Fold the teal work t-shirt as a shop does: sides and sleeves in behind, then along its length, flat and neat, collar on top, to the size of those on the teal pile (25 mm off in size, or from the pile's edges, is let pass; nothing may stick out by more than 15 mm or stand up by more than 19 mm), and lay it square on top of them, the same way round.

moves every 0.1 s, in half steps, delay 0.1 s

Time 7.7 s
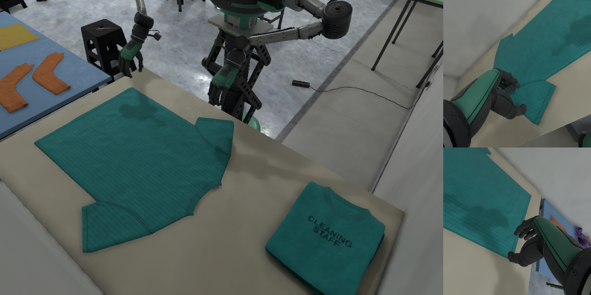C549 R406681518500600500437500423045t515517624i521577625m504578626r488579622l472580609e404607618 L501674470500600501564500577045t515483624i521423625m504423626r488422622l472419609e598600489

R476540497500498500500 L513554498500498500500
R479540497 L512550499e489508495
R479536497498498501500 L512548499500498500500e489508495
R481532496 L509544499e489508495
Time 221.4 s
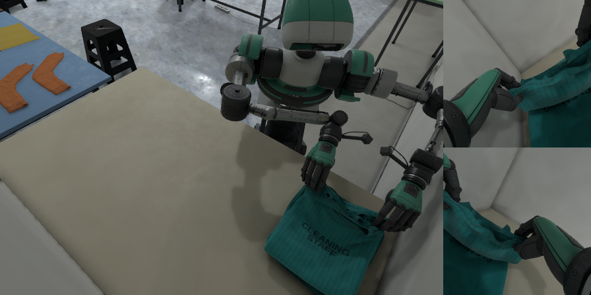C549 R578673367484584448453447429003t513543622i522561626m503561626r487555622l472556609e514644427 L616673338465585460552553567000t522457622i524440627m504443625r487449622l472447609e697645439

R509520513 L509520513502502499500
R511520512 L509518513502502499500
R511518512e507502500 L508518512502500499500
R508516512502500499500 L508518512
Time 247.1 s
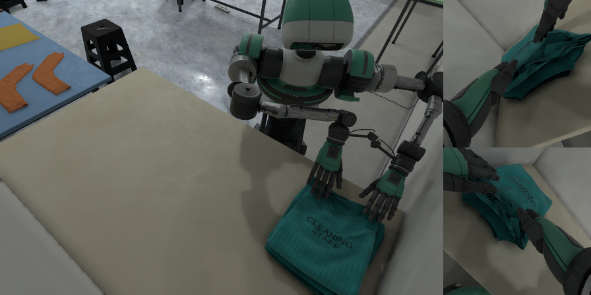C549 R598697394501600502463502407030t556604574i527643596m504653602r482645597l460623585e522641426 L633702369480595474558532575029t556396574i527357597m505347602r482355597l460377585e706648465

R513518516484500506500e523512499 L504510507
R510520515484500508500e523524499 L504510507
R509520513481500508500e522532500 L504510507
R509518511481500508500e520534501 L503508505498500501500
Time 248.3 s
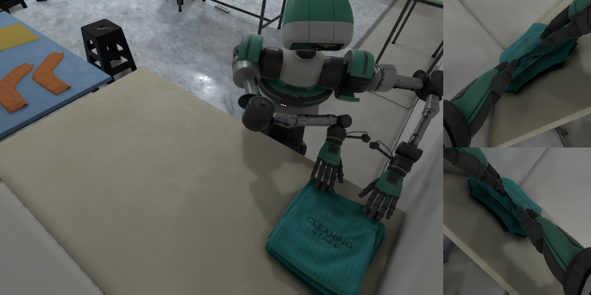C549 R603707399487594469465466412030t556604574i527643596m504653602r482645597l460623585e534655427 L635706372479594473558534574029t556396574i527357597m505347602r482355597l460377585e706648469

hold
hold
hold
R500502500 L501502502
R501506502e498518501 L501506502
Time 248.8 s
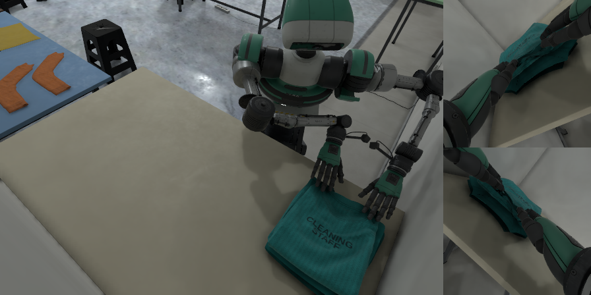C549 R603707399487594468466465413030t556604574i527643596m504653602r482645597l460623585e534655427 L635706372479594473558534574029t556396574i527357597m505347602r482355597l460377585e706648469

R502508503e498526504 L501508502
R499508503e498524504 L501510502
R501506502e498518504 L501508502
R502508503e499518503 L501506502
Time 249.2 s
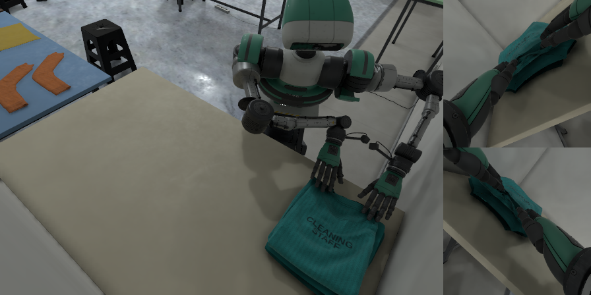C549 R603708399487594468466465413030t556604574i527643596m504653602r482645597l460623585e534659428 L635708372479594473558534574030t556396574i527357597m505347602r482355597l460377585e706648469

R501504502e499510503 L501502502
hold
hold
hold
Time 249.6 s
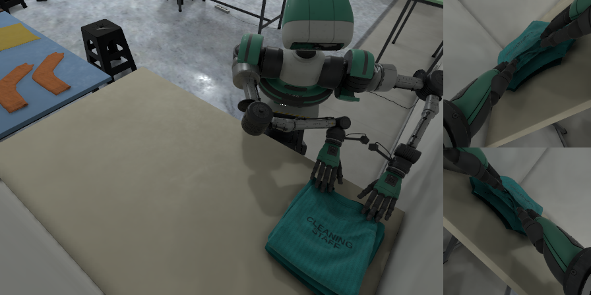C549 R603709399487594468466466413030t556604574i527643596m504653602r482645597l460623585e534662429 L636709372479594473558534574030t556396574i527357597m505347602r482355597l460377585e706648469

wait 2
R501500502 L498500501
R501502502e499516503 L499502503
R501504502e498522504 L499504506
R499504503e498518504 L502504506
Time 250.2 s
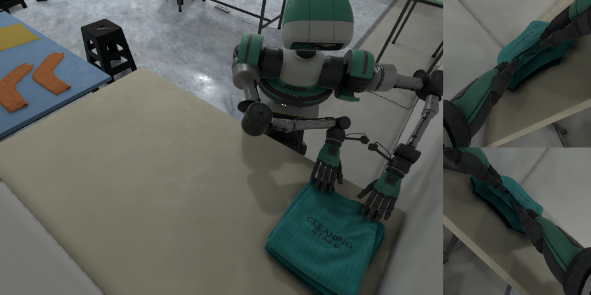C549 R603710399487594468466466413030t556604574i527643596m504653602r482645597l460623585e534663429 L636709373479594473558534574030t556396574i527357597m505347602r482355597l460377585e706648469

R503504505 L502502506
R504502507 L503502505
R504502507502500499500 L504502507
R504502507e506492498 L504502507
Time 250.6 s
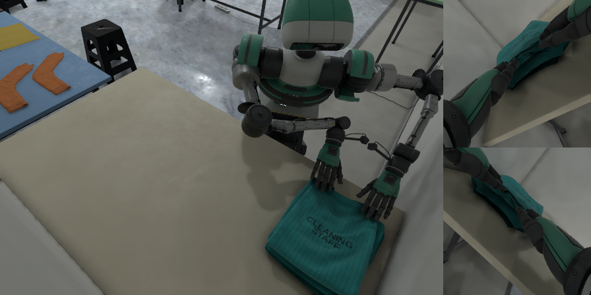C549 R604711400487594468465466413030t556604574i527643596m504653602r482645597l460623585e534666429 L636710374479594473558534574030t556396574i527357597m505347602r482355597l460377585e706648470

R504502507e508488497 L504500507
R506500506e509490499 L506500508
R507500507e509492499 L504500507
R504500507e507492500 L503500505
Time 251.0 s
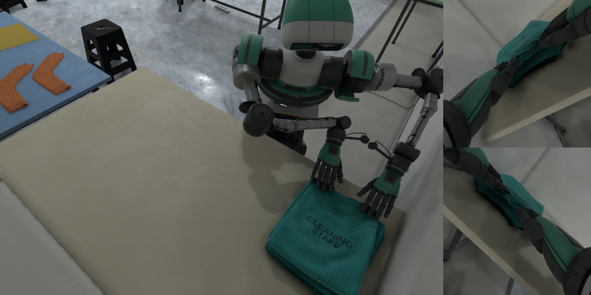C549 R605711402487594469465466413030t556604574i527644596m504653602r482645597l460623585e535664429 L637710375479594473558534574030t556396574i527357597m505347602r482355597l460377585e706648472

R502500503 L502500503
L501498502
hold
hold
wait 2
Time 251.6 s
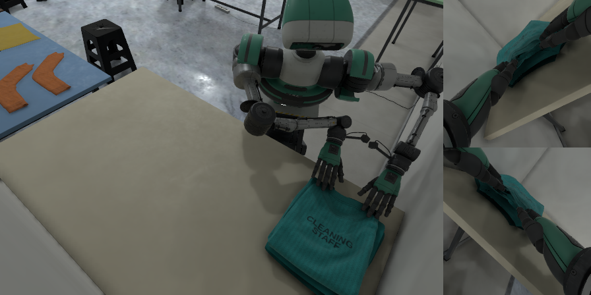C549 R605711402487594469465466412030t556604574i527644596m504653602r482645597l460623585e536663429 L638710376479594473558534574030t556396574i527357597m505347602r482355597l460377585e706648473

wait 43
R499500503502500499500 L501500502502500499500
R499498503503500498500 L501500502503500498500
R501498502505500497500e496512501 L501498502505500497500
R502500503506500498500e497514502 L502498503507500496500
R502500503506500498500 L503498505505500497500
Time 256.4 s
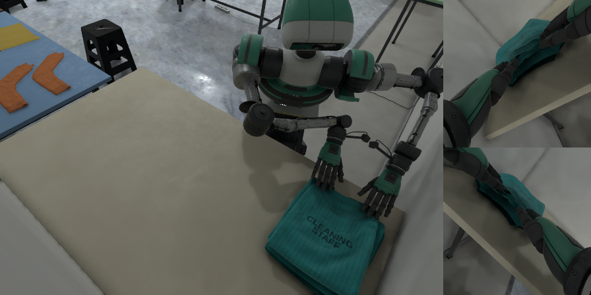C549 R606711403489595471465469412030t556604574i527644596m504653602r483645597l460623585e536664429 L638710376481595476558531575030t556396574i527357597m505346602r482355597l460377585e706648472

R502498503505500497500 L503498505503500498500
R503500505503500498500 L503500505503500498500
R503500505i500500501 L503500505503500498500
R504500507503500501500m501500500 L504500507
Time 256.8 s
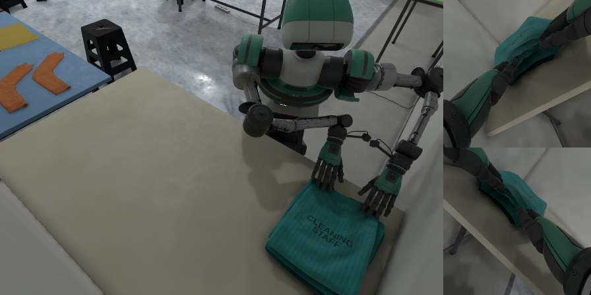C549 R606711404490596474464472411030t556604574i527644596m504653602r483645597l460623585e535665429 L639710378483596478559528576030t556396574i527357597m505346601r482355597l460377585e706648473

R506500508 L506500508502500499500
R506500508502500499500r500499501e504494499 L506498508
R504500507e503490498 L504498507
Ri500500499m500499501
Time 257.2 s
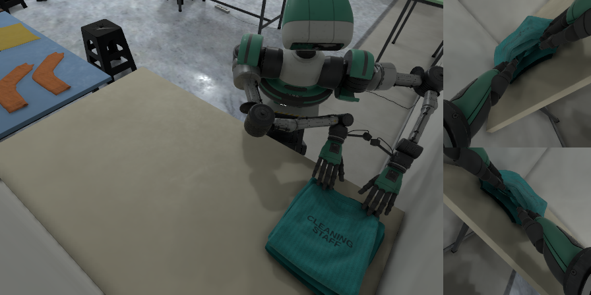C549 R607711405490596476464474410030t556604574i527644597m505654601r483645597l460623585e536665430 L640710379483596479559527576030t556396574i527357597m505346601r482355597l460377585e706648474

hold
R500498500i500499500 L500500500
Ri500500501
hold
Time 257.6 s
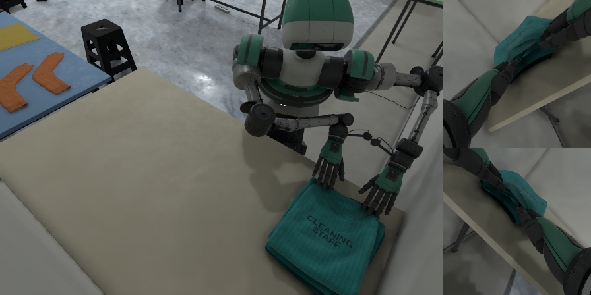C549 R607711406490597476464474410030t556604574i527643596m505653602r483644598l460623585e537664429 L640710379483596479559526576030t556396574i527357597m505346601r482355597l460377585e706648475

L500498500
R500492500i500500499m500499501 L500492500
R501484502i500501498e502482496 L501486502
R501480502m500500501e503470493 L501480502
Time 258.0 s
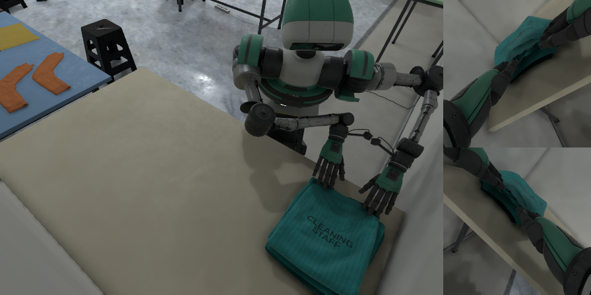C549 R607710406490597476464474410029t556604574i527643598m504653602r483644598l460623585e537664429 L640709379483596479559526576030t556396574i527357597m505346602r482355597l460377585e706648475

R501476502498500501500i500501498e506466494 L500478500497500499500
R500472500497500502500i500502497m500501500e504466495 L499476498
R498470497496500501500i500502497m500501499e504464495 L499474496498500501500
R494472492496502501500m500499500e502460496 L499474491498500504500
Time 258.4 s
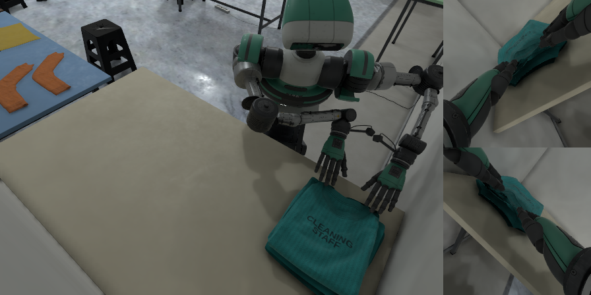C549 R607705405489596474465472411029t556604574i526641600m505653602r483644598l460623585e538657428 L640704379484596478559527576030t556396574i527357597m505347602r482355597l460377585e706647477

R491474489494504502500m500500499e502460496 L496476486495500503500
R487478487493506504500e501466497 L493480483493500504500
R486484486493506504500e499476498 L492486481493500504500
R483486482494504502500e494482499 L490490478493500504500
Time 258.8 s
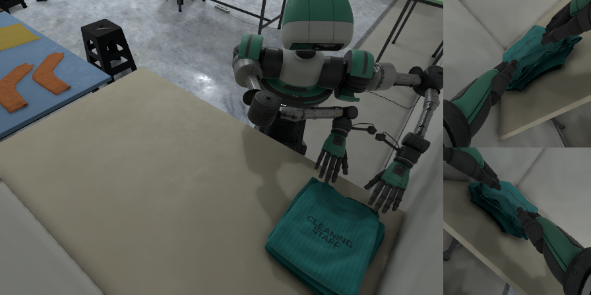C549 R605700403487594470462467413029t556604574i526641600m505653602r483644598l460623585e538649427 L639700376481595475558532575030t556396574i527357597m505347602r482355597l460377585e706648476

R481492482494504502500 L487492477495500503500
R479496483495502503500 L488496479495500503500
R479498483495502503500 L487496480496500505500
R483498485 L489500483496500505500
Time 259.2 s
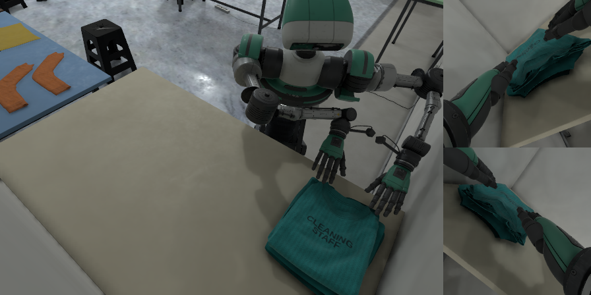C549 R601698399484593467461463416029t556604574i526641600m505653602r483644598l460623585e536646427 L636698371478593471557536574030t556396574i527357597m505347602r482355597l460377585e706648472

R487500487497502502500 L493500486
R491500494 L497500492
hold
hold
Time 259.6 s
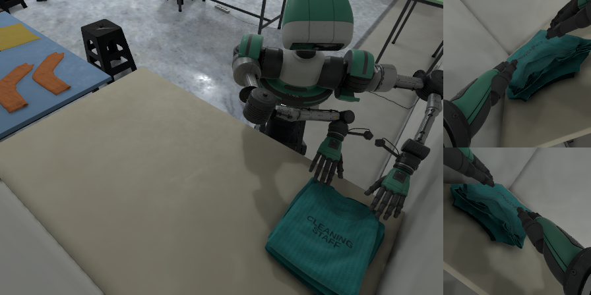C549 R598698397483592465461461417029t556604574i526641600m505653602r483644598l460623585e534646427 L635698368476592470557538573030t556396574i527357597m505347602r482355597l460377585e706648469

hold
R500496500497498499500e497504499 L498496501497500502500
R498492501496494501500e490504499 L499492503495498503500
R496490505495490503500e490500499 L501488504493498504500
R497488507492488503500e487496499 L502486503493500504500
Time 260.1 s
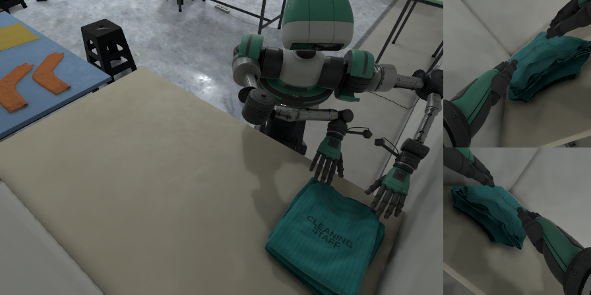C549 R598697396483591463462459417029t556604574i526641600m505653602r483644598l460623585e533646427 L635698368475591468556541573030t556396574i527357597m505347602r482355597l460377585e706648469

R497486507489486505500e484498498 L503486505492500506500
R496482508489484505500e480500499 L502484506491500508500
R496482508488482503500e477502498 L500482507489500509500
R496482508488482503500e476506500 L500480507488500508500
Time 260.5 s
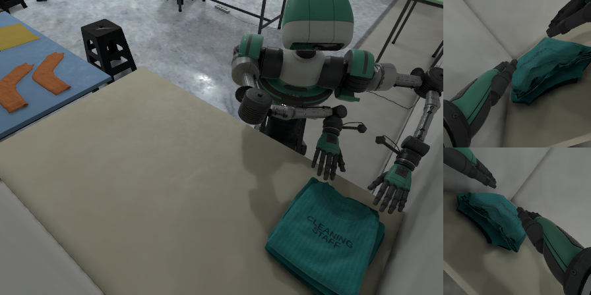C549 R598694398486587454474451417029t556604574i526641600m505653602r483644598l460623585e530646426 L635694369470587461553549570030t556396574i527357597m505347602r482355597l460377585e706648473

R494482506488482503500e474510501 L502480506488500508500
R494482506488484503500e474510501 L502480503489500509500
R496486508488486503500e476508500 L502486503491500508500
R494486506489488502500e478504500 L501486504492500506500
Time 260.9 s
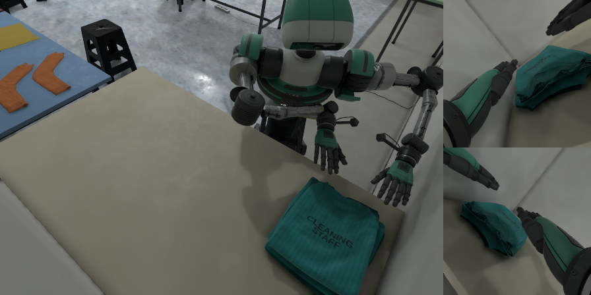C549 R597690399490582444486443419029t556604574i526641600m505653602r483644598l460623585e524648426 L635690370465582454550557565030t556396574i527357597m505347602r482355597l460377585e706649478

R496490505493490500500e481504501 L501488504493500504500
R497492502494492499500e484506501 L499492503496500505500
Re491506501
R500498500498498501500 L500498500
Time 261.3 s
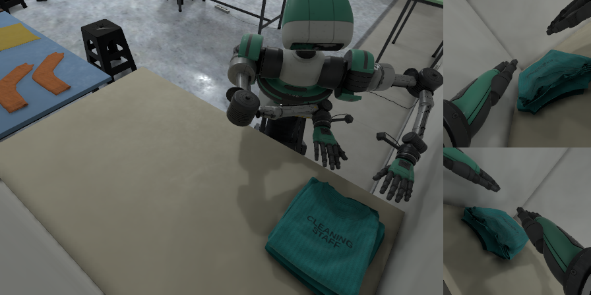C549 R596687399494579439492439421029t556604574i526641600m505653602r483644598l460623585e520649426 L635687371462579451547562563030t556396574i527357597m505347602r482355597l460377585e706653481

hold
R500500500500500500500
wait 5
Rt503498501i500501499m500500501
Rt519481512i499493508m500494507r500498502
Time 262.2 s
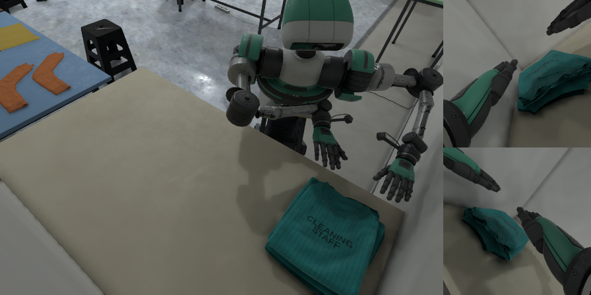C549 R596687399494579439492439421029t556604574i526642600m505653602r483644598l460623585e520649426 L635687371462579451547562563030t556396574i527357597m505347602r482355597l460377585e706654481

Rt521453530i497484514m500479516r502489510l502498504
Rt500424544i496473520m499464520r503480516l505493509
Rt457410540i496473517m499464515r504475517l509486514
Rt445428522m500476508r503476514l509485513
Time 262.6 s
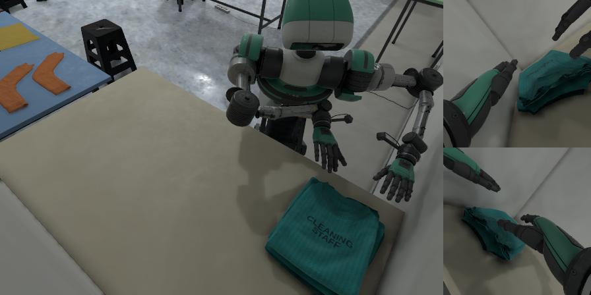C549 R596687399494579439492439421061t572547611i523621617m504626620r485630610l464619591e520649426 L635687371462579451547562563030t556396574i527357597m505347602r482355597l460377585e706654481

Rt456461506i499489505m500487503r502482508
Rt481480497r501489504l503494504
Rt489492497m500497500
Rt494495498 Lt503501501i500501502
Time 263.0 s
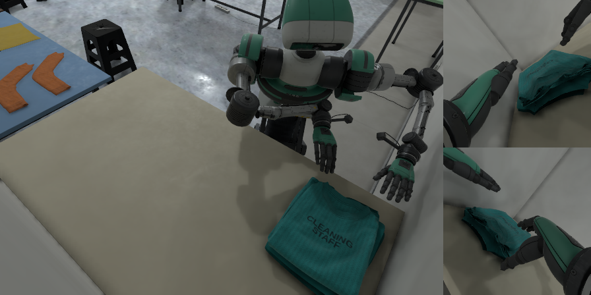C549 R596687399494579439492439421096t521491624i521606624m504607625r487608621l471605602e520649426 L635687371462579451547562563030t556396574i527357597m505347602r482355597l460377585e706654481

Lt518519511i498509510m500506506r501502503
Lt521547530i496521519m500519515r502510510l502503504
Lt500576544i495530523m499534521r504522518l506509510
Lt457591540i496528517m499531515r504526518l508511512
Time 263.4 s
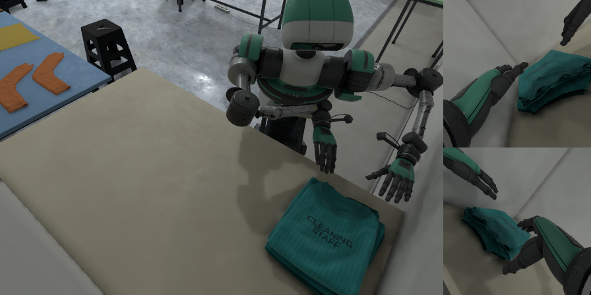C549 R596687399494579439492439421096t515488623i521606624m504606625r487607621l472604602e520649426 L635687371462579451547562563044t576424592i524370611m505359613r484361604l461378587e706654481

Lt444573523m500528509r503526514l508512511
Lt455539506i499508504m500516503r502518507
Lt481520497l503504503
Lt490508497l502503502
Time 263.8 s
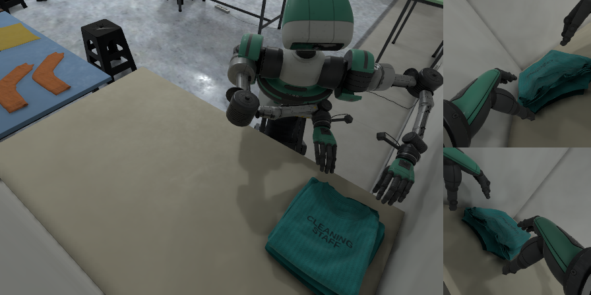C549 R596687399494579439492439421096t515488623i521606624m504606625r487607621l472604602e520649426 L635687371462579451547562563096t526504625i521396625m504391625r487389621l470391599e706654481

Lt494505498l502503502
Ll501503502
hold
Ll500502501
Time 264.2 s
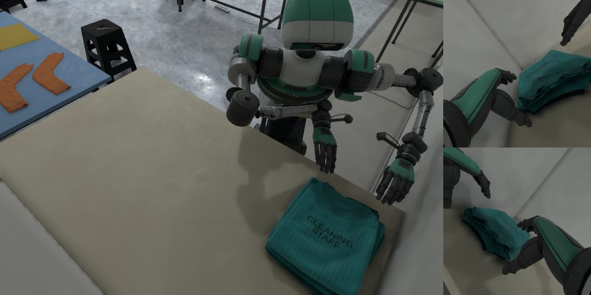C549 R596687399494579439492439421096t515488623i521606624m504606625r487607621l472604602e520649426 L635687371462579451547562563096t515512623i521394624m504394625r488393621l472395602e706654481

hold
R499500498t500505501i500497501m500496500r500495500l500498502 Lt500495501i500506501m500504500r500505501l500502502
Ri500495501m500495500r500494500l500497502e496510501 Lm500505500r500506500l500502502
R499500498t500507501m500495500r500494500 L500500500t500493501i500507501m500505500r500506500
R498500497498498501500i500495500m500495500r500495500l501496502 Lm500505500r500505500
Rt499508501i500497500m500498500r500495500l501495502 L497500499498500501500t500494500i500505500m500505500r500506500l501504502
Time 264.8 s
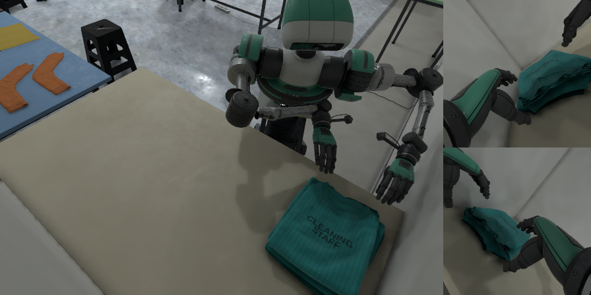C549 R596688399494579439492439421093t516493624i521601625m504602625r488601621l472601604e519650427 L635687371462579451547562563092t515507624i521400625m504398625r488399621l472399604e706654481

R498500497t499502500i500499500r500499500l500498501 L496502498t500496500m500505500l500504502
R498500494497498499500t500505500i500495500m500495500r500495500l500499501 L496502498t500495500i500505500m500505500r500505500l500504502
R497500492t500503500r500495500l500496502 L497502499498500501500m500505500r500504500l500504502
R496500493t500505500i500495500m500495500r500494500l500493503 L496502501t500492501i500504501m500501500r500505500l500505502
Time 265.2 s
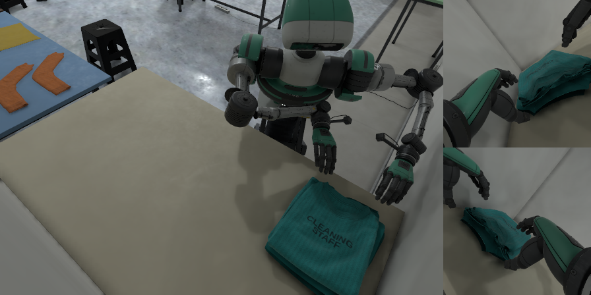C549 R596688398495578438493437422084t515499624i521598625m504599625r488597621l472599605e518650427 L635688370462578450547563562081t515501624i521406625m504404625r488405621l472403606e706654480

R496500493498498501500t500504500i500495500m500495500r500495500l500496502 L494502499498500501500t500498500i500501500m500501500r500501500l500501501
R497498492497496499500t500505500i500495500m500495500r500494500l500496502 L494502499t500494500i500505500m500505500r500505500l500504501
R497500492t500504500i500495500m500495500l500496501 L496502498498500501500t500497500i500503500m500505500l500504501
R497500492497498499500t500505500i500495500m500495500r500494500l500496501 L494502499t500495500i500505500m500505500r500505500l500506501
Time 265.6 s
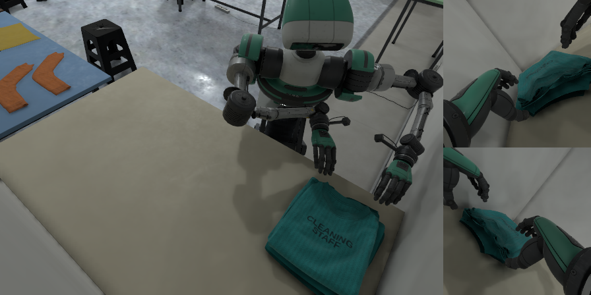C549 R595688396496577436495436423072t515504624i521590625m504592625r488590621l472592608e516649427 L634689370461577449547564561072t515496624i521410625m504407625r488409621l472408608e706654480

R497500492498498501500t500505500i500495500m500495500l500496500 L494502499498502501500t500496500i500505500m500505500r500505500l500502500
R496500493498496501500t500505500i500495500m500495500r500495500l500495500 L494502499498502501500t500496500m500505500r500505500l500500499
R496500493t500504500i500495500m500495500 L496500498498500501500t500496500i500505500m500505500r500505500l499498498
R494500492497498499500t500504500i500495500m500495500r500495500l500495500 L496502498498500501500t500496500i500505500m500505500r500505500l499501498
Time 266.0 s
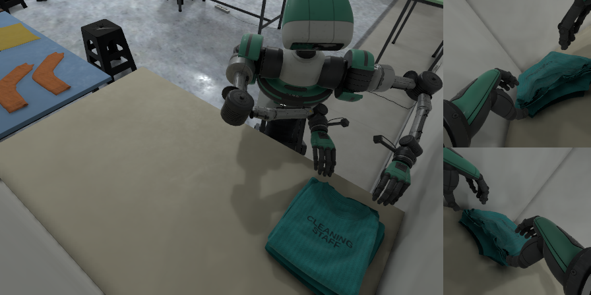C549 R594688394497576435497435424060t515510624i521584625m504586625r488583621l472586609e515649427 L633689369460576449547565560060t515490624i521416625m504414625r488416621l473417611e706656479

R497500492497498499500t500504500i500495500m500495500 L494502499498500501500t500496500i500505500m500505500r500504500l499503498
R498500494497498499500t500504500i500495500m500495500r500495500l500495500 Lt500496500i500505500m500505500r500505500l500502499
R498500494498498501500t500504500i500496500m500495500r500496500 L497502499498500501500t500496500i500505500m500505500r500504500l500504500
R497500495498498501500t500504500i500495500m500495500r500495500l500495500 L497502499t500496500i500505500m500505500r499505500l500506500
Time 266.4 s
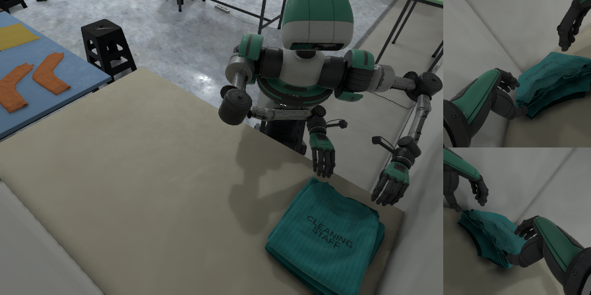C549 R594688393498575434497434425051t515514624i521579625m504580625r488579621l472581609e513648427 L632689369460575448546566560051t515486624i521421625m504420625r488421621l472419609e706657478

R497500495t500504500i500496500m500495500r500496500l500496500 L497500499t500496500i500505500m500505500r499504500
R497500495497498499500t500504500i500495500m500495500r500495500l500495500 L497500499498500501500t500496500i500505500m500505500r500505500l500505500
Rt500504500i500496500m500495500r500496500l500496500 L497500499t500496500i500504500m500505500r500504500l500504500
R499498498t500504500m500496500 L497500499t500496500m500504500r500503500
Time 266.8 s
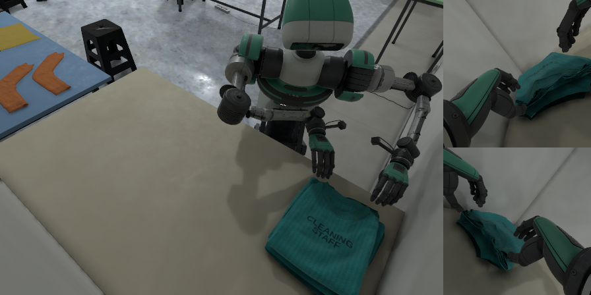C549 R593688391499574433499433426039t515519624i521572625m504573625r488573621l472575609e512648427 L631690369459575447546567559039t515481624i521428625m504426625r487427621l472425609e705658478

Rt500501500i500499500m499500500 Lt500499500m499500500l500501500
Rt500508498i500495499m500498499 Lt500493499i500504499m500502499
Rt500502500i500499500m500499500 Lt500498500i500501500m500501500
Rt500506499i500497500m500498500 Lt500495499i500503500m500502500
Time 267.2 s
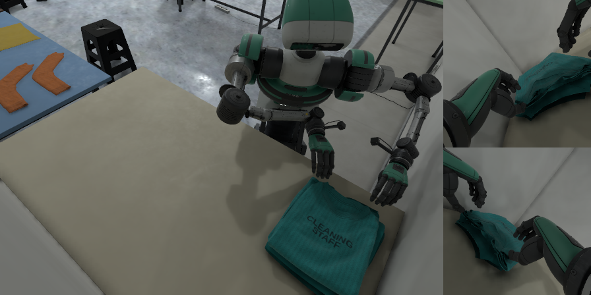C549 R593688391499574433499433426032t515523624i521569625m504570625r488570621l472572609e512648427 L631690368459574447545567559032t515477624i521431625m504429625r487430621l472428609e705658478

Rt500497501i500502501m500501501 L502500499t500501500i500498500m500500501
R500500500t500498500i500502500m500500501 L502498492
R497500499t500498501i500502500 L503498486
R494502499 L502496482
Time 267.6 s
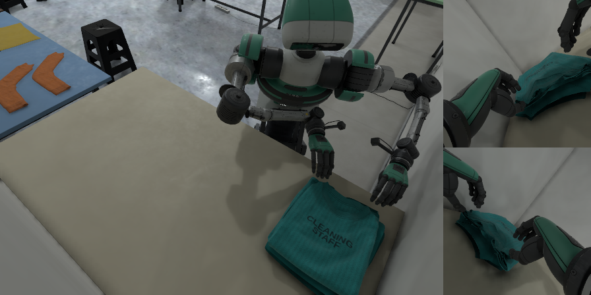C549 R593688391499574433499433426029t515525624i521568626m504570626r488570621l472572609e512648427 L631690368459574447545567559029t515475624i521431625m504431626r487430621l472428609e705658477

R494502499m500500499 L503498479
R494504499501500502500 L502498477
R494504499 L502498477
R493506497 L501498480
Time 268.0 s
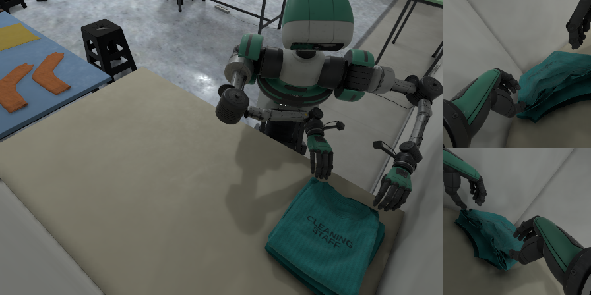C549 R592689391499574433499433426030t515524625i521569625m504569625r488570621l472572609e511648428 L631690363459574447545567559030t515476624i521430625m504430626r487430621l472428609e705659473

R493508497 L501500480499500498500
R494510499 L499504481
R494512499 L498508482
R496512498 L496510486
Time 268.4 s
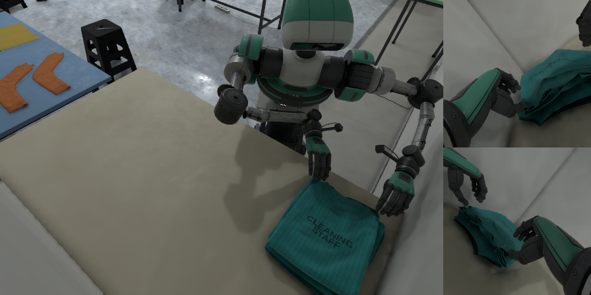C549 R591690390499574433499433426030t515524625i521569625m504569625r488570621l472572609e510649428 L632690359459574447546567559030t515476624i521430625m504430626r487430621l472428609e705659469

R498512497 L496510491
R499512498 L496510493e499502491
R498512501 L497510495e499494488
R498512501 L498510497e501490490
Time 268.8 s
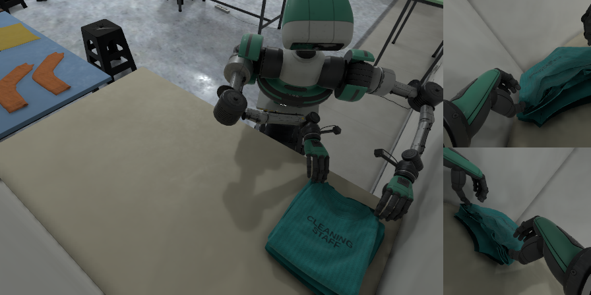C549 R590693390499574433499433426030t515524625i521569625m504569625r488570621l472572609e509650428 L631692356459574447546567559030t515476624i521430625m504430626r487430621l472428609e705660466

R499510498 L499510498e501492494
R499506498 L499506498e501492494
R500504500 L498504501
L498502501
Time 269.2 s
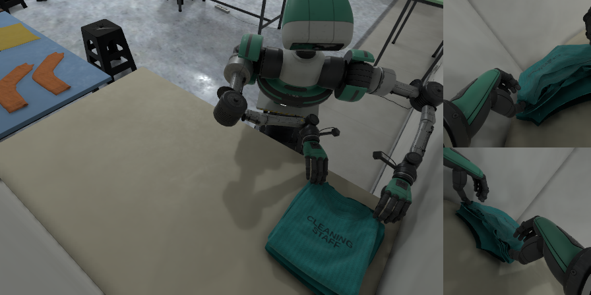C549 R590695389499574433499433426030t515524625i521569625m504569625r488570621l472572609e509651428 L630694356459574447546567559030t515476624i521430625m504430626r487430621l472428609e705658464

R500500500
hold
hold
hold
R500500500 L499502498502498499500
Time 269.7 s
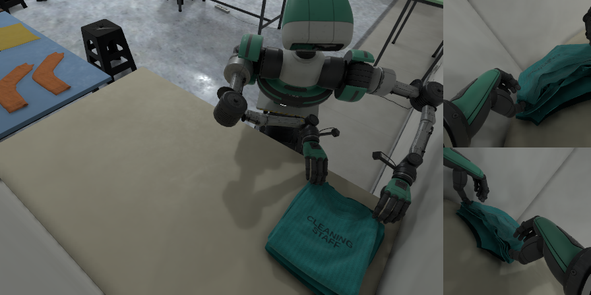C549 R590696389499574433499433426030t515525625i521569625m504569625r488570621l472572609e510652428 L630695356459574447546567559030t515476624i521430625m504430626r487430621l472428609e705658464

R502502499 L499504498
R502502496502500499500 L496504498502496499500
R502502496e503496501 L496504498501496497500
R502502496e504494499 L493504497502496496500t500500501
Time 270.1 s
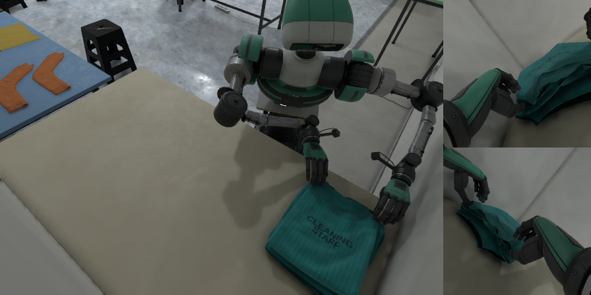C549 R590696389499575433499433425030t515525625i521569625m504569625r488570621l472572609e510652428 L630695355461575447545566560030t515476624i521430625m504430626r487430621l472428609e705657463

R505500497 L494502494502494496500
R506500494 L493502493503494493500
R506500491499500498500 L492500491503494493500
R503500491 L490502492502494496500t500501500
